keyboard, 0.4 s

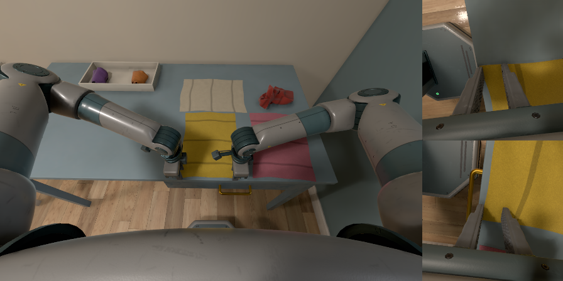R 100 682 261, 0 100 0, 1 0 100, 32. L -131 682 264, 0 100 0, 1 0 100, 32. Base. Head 0 58. Camera 1516, 0 85 53, 100 0 0

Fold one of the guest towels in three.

R> r1 w4 x10 L> r2 w4 x10
